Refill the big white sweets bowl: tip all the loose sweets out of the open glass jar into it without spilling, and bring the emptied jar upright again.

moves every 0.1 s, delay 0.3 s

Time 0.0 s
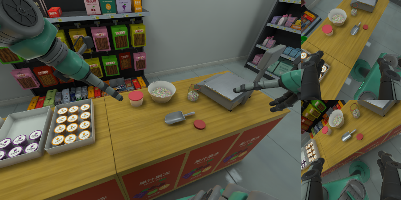C542 R584573334471584545592537489126t500425646i512574647m488574647e570507250 L461564336538585536574495433126t500575645i512426647m488426647e418504250

hold
R500502503
R500504508
R500510517501499499500
R500515527502498497500
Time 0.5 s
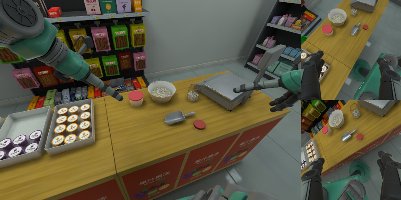C542 R584573334471584545592537489126t500425646i512574647m488574647e570507250 L461564336538585536574495433126t500575645i512426647m488426647e418504250

R500520536502497496500
R500523541503497496500
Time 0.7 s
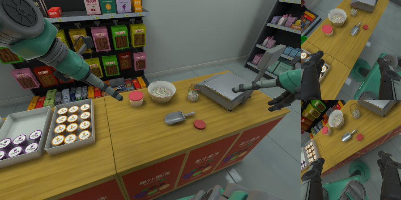C542 R584574336471584545592537489126t500425646i512574647m488574647e570507251 L461564336538585536574495433126t500575645i512426647m488426647e418504250

R501526545503498496500
R500527546503497496500
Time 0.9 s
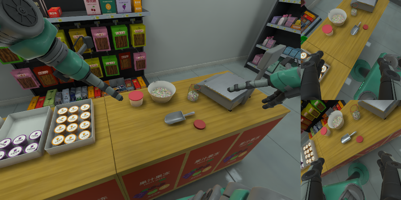C542 R584578343472585545593535491126t500425646i512574647m488574647e572508255 L461564336538585536575495434126t500575645i512426647m488426647e418504250

R500528546504497496500
R499528545504497496500
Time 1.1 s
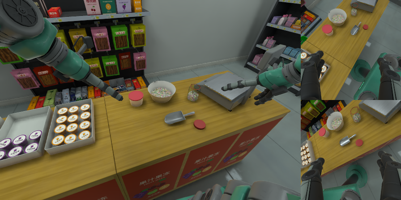C542 R584582350473585546594534494126t500425646i512574647m488574647e575509263 L461564336538585536575495434126t500575645i512426647m488426647e418504250

R499529545504497496500
R500528545505497495500
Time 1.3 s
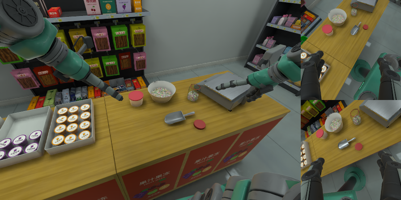C542 R584589362474585547595531497126t500425646i512574647m488574647e578510272 L461564336538585536575495434126t500575645i512426647m488426647e418504250

R500529544505498495500
R499530544505497496500
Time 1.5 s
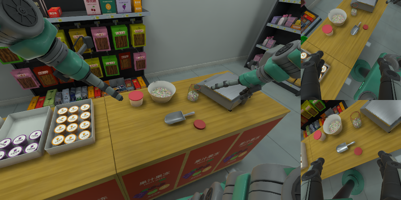C542 R584595372475584548596528500126t500425646i512574647m488574647e581512280 L461564336538585536575495434126t500575645i512426647m488426647e418504250

R499530544506497496500
R499532543507497495500
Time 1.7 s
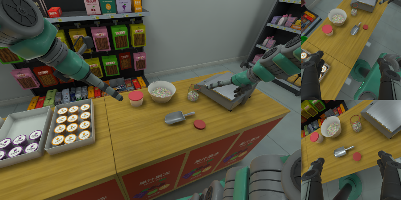C542 R584601381476583550597525504126t500425646i512574647m488574647e583515289 L461564336538585536575495434126t500575645i512426647m488426647e418504250

R499532542509497495500
R499533541510498496500
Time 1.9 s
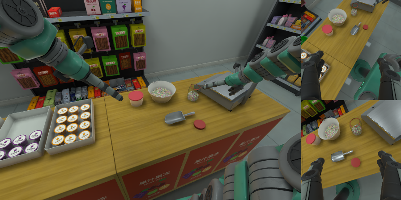C542 R584607391477582552597523507126t500425646i512574647m488574647e586519298 L461564336538585536575495434126t500575645i512426647m488426647e418504250

R499534540512498496500
R499535539514498496500
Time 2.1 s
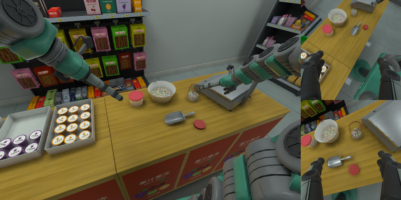C542 R584614400478581555598519510126t500425646i512574647m488574647e589523307 L461564336538585536575495434126t500575645i512426647m488426647e418504250

R498536537516498496500
R498534533518498496500
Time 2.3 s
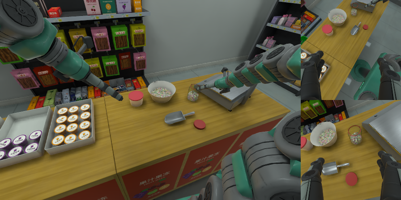C542 R583621409479577560598516514126t500425646i512574647m488574647e592530314 L461564336538585536575495434126t500575645i512426647m488426647e418504250

R498532527519499497500
R497529521518500498500
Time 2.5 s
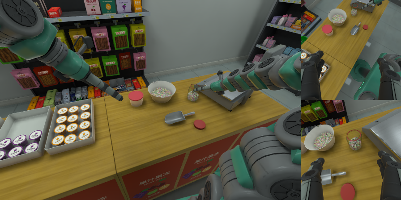C542 R583629417479571567598512517126t500425646i512574647m488574647e597538319 L461564336538585536574495433126t500575645i512426647m488426647e418504250

R499523516516501499500e523567492
R501516511513501499500e514549495
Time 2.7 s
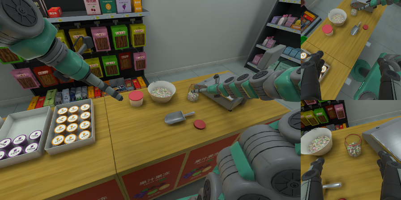C542 R583636424480563575598507520126t500425646i512574647m488574647e604550322 L461564336538585536574495433126t500575645i512426647m488426647e418504250

R500511507511500500500e509532499
R499508505509500500500e506522502
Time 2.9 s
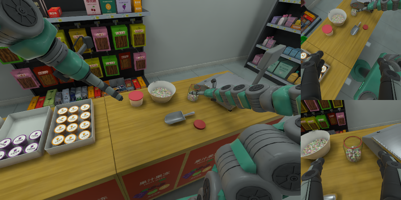C542 R582642428480553582598504521126t500425646i512574647m488574647e610566321 L461564336539585536574495433126t500575645i512426647m488426647e418504250

R497508503507500500500e504517503
R498506503505500500500e503513502
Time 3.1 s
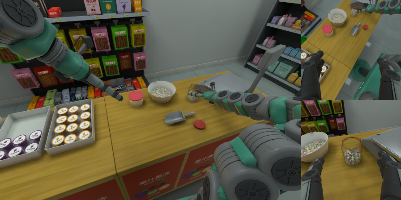C542 R582644431481546587598501521126t500425646i512574647m488574647e614577320 L461564336538585536574495433126t500575645i512426647m488426647e418504250

Re502507501
R500500500501500500500
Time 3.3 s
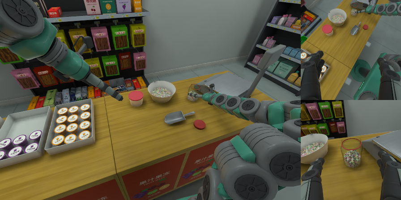C542 R582646432481541589598500521126t500425646i512574647m488574647e615581321 L461564336538585536575495434126t500575645i512426647m488426647e418504250

hold
R500500500
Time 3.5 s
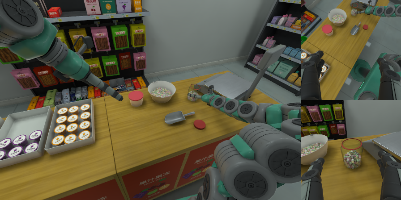C542 R582647432481538590598500521126t500425646i512574647m488574647e616584321 L461564336538585536575495434126t500575645i512426647m488426647e418504250

R500501502501500500500t500503500i500497500m500497500e500501502
R500506506502500501500t500509500i500491500m500491500e500507506
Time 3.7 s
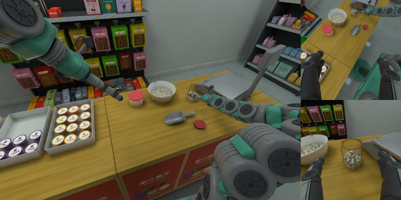C542 R582647432481538591598500521126t500425646i512574647m488574647e616585321 L461564336538585536574495433126t500575645i512426647m488426647e418504250

R500512512504500501500t500512500i500488500m500488500e499514513
R498519521507500501500t500511500i500489500m500489500e496518527
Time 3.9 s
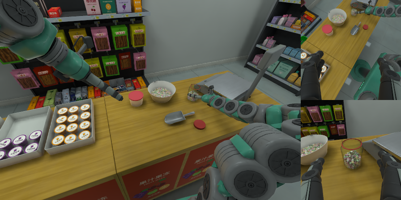C542 R582647432481537591598500521126t500425646i512574647m488574647e616585321 L461564336538585536574495433126t500575645i512426647m488426647e418504250

R496524528509500502500t500508500i500489500m500489500e491516544
R495522532510500502500t500506500i500489500m500489500e486515551
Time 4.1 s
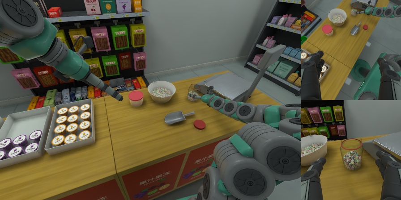C542 R582649434480536591598500521119t500431646i512567647m488567647e616586322 L461564336538585536575495434126t500575645i512426647m488426647e418504250

R494519533509501502500t500505500i500490500m500490500e483518546
R494513530507501501500t500506499i500496499m500496499
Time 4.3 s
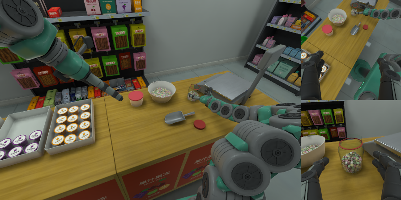C542 R581652437480532593598500521107t500437646i512561647m488561647e615590327 L461564336538585536575495434126t500575645i512426647m488426647e418504250

R495509526506501501500t500507500i500496500m500496500
R496505522t500499500
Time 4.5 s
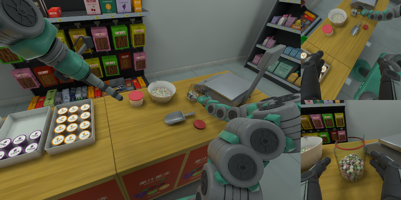C542 R580657446479523595598500522094t500442646i512553647m488553647e612593338 L461564336538585536575495434126t500575645i512426647m488426647e418504250

R496505518502501500500t500511501i500487500m500487500
R499502513t500500499i500499500m500499500
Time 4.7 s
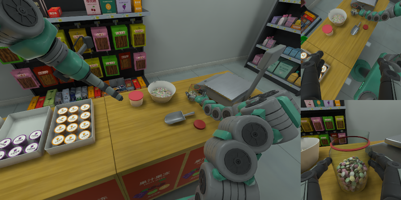C542 R579659451478520596598501522089t500444646i512550647m488550647e608596347 L461564336538585536575495434126t500575645i512426647m488426647e418504250

R500500508t500503500i500499500m500499500
R500499503501501500500t500499499i500505500m500505500
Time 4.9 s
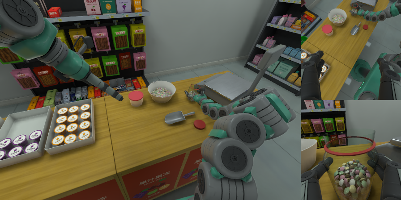C542 R577661457478517596598501522085t500446646i512548647m488548647e605598352 L461564336538585536575495434126t500575645i512426647m488426647e418504250

hold
R500500500
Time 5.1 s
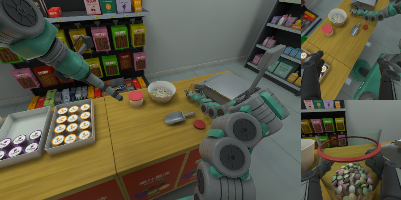C542 R577661459479516596598500522076t500451646i512544647m488544647e603599355 L461564336538585536575495434126t500575645i512426647m488426647e418504250

hold
Rt500504500i500497500m500497500
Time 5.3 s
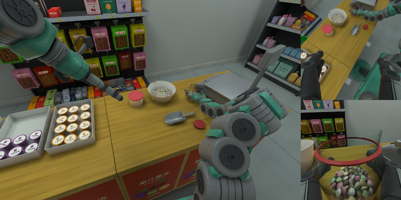C542 R577661459479516597598500521079t500450646i512546647m488546647e603599355 L461564336538585536575495434126t500575645i512426647m488426647e418504250

Rt500506500i500495500m500496500
Rm500495500
Ri500495500m500495500
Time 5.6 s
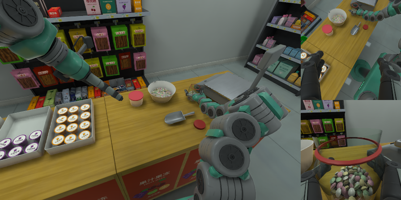C542 R577661459479515597598500521079t500451645i512547647m488547647e603600355 L461564336538585536575495434126t500575645i512426647m488426647e418504250

Rt500504500i500495500m500495500
Rt500504500i500495500m500495500
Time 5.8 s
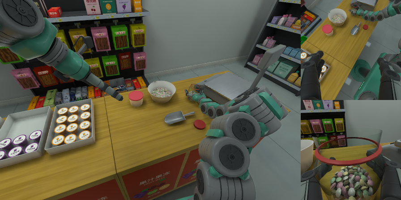C542 R577661459479515597598500521073t500455645i512544647m488545647e602600355 L461564336538585536575495434126t500575645i512426647m488426647e418504250

Rt500505500i500495500m500495500
Rt500499500i500495500m500495500
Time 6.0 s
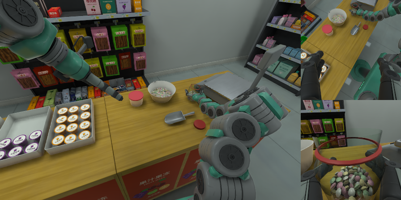C542 R577661459479515597598500521068t500456645i512542647m488542647e602600355 L461564336538585536575495434126t500575645i512426647m488426647e418504250

Rt500499500i500495500m500495500
Ri500500499m500495500
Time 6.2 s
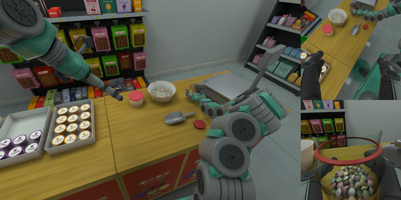C542 R577661459479515597598500521063t500459645i512539647m488539647e602600355 L461564336538585536575495434126t500575645i512426647m488426647e418504250

Ri500501500m500495500
Ri500502500m500495500
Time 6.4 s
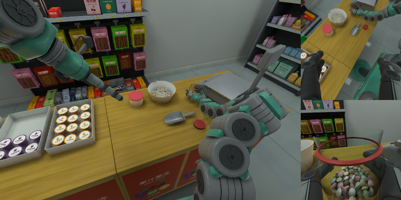C542 R577661459479515597598500521061t500459645i512536647m488536647e602600355 L461564336538585536575495434126t500575645i512426647m488426647e418504250

Rm500494500
Rt500502500i500499500m500499500
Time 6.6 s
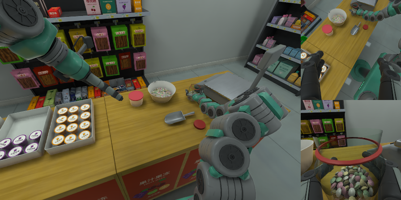C542 R577661459479515597598500521059t500458645i512536646m488534647e603600355 L461564336538585536575495434126t500575645i512426647m488426647e418504250

Rt500515498i500489498m500491497
Rt500527494i500480496m500483495
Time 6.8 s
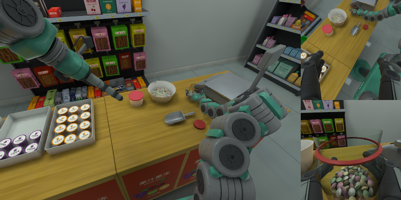C542 R577661459479515597598500521059t500458645i512537647m488531647e602600355 L461564336538585536575495434126t500575645i512426647m488426647e418504250

R500499500t500532491i500477494m500477493
R499495500i500484497
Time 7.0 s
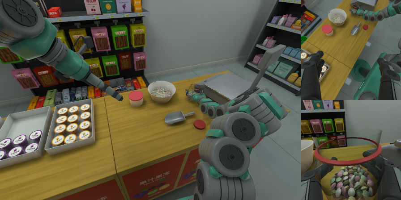C542 R577661459479515597598500521057t500459645i512536647m488530647e603600355 L461564336538585536575495434126t500575645i512426647m488426647e418504250

R498489499i500489498m500479494
R496477499500500499500
